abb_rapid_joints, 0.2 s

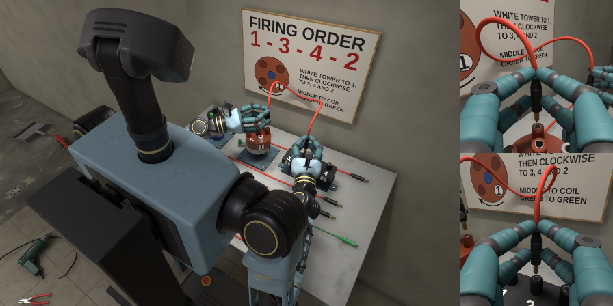R joints -25 13 -8 129 63 -11 36, 480 -138 155, 92 39 9, 39 -92 1, 0, tips 19 -8 131, 19 9 132, -19 11 131, -19 -12 130. L joints -4 16 -18 119 74 -26 34, 499 23 188, 68 -73 10, -73 -68 -3, 0, tips 19 7 131, 19 -9 132, -19 -12 131, -19 12 130. Torso joints 729. Base. Camera -161 -344 799, 54 44 -72, 57 -82 -7
T_ROB_R: MoveAbsJ [-25.3,12.7,-7.6,128.7,62.6,-10.8,36.2], vmax, fine, tool0;
T_ROB_R: g_MoveTo 0.5;
T_ROB_R: Set_thumb [18.5,-7.6,131.4];
T_ROB_R: Set_index [18.6,9.1,132.0];
T_ROB_R: Set_middle [-18.6,11.4,130.8];
T_ROB_R: Set_ring [-18.6,-12.1,130.3];
T_ROB_L: MoveAbsJ [-4.1,15.8,-18.3,119.5,74.2,-25.7,33.6], vmax, fine, tool0;
T_ROB_L: g_MoveTo 0.0;
T_ROB_L: Set_thumb [18.5,6.8,131.4];
T_ROB_L: Set_index [18.6,-9.0,131.7];
T_ROB_L: Set_middle [-18.6,-11.6,130.5];
T_ROB_L: Set_ring [-18.6,12.0,130.4];
Set_torso [728.8];
Set_base [0.0,0.0,0.0];

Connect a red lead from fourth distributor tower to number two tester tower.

T_ROB_R: MoveAbsJ [-24.5,18.1,-9.8,126.5,66.7,-5.8,35.3], vmax, fine, tool0;
T_ROB_R: g_MoveTo 0.0;
T_ROB_R: Set_thumb [18.5,12.1,120.9];
T_ROB_R: Set_index [18.6,-18.3,115.8];
T_ROB_R: Set_middle [-18.6,-14.2,117.0];
T_ROB_R: Set_ring [-18.6,12.1,117.6];
T_ROB_L: MoveAbsJ [-4.4,16.4,-19.1,117.5,78.7,-24.3,28.5], vmax, fine, tool0;
T_ROB_L: Set_thumb [18.5,-12.3,121.2];
T_ROB_L: Set_index [18.6,18.6,115.2];
T_ROB_L: Set_middle [-18.6,13.1,117.1];
T_ROB_L: Set_ring [-18.6,-12.2,117.6];
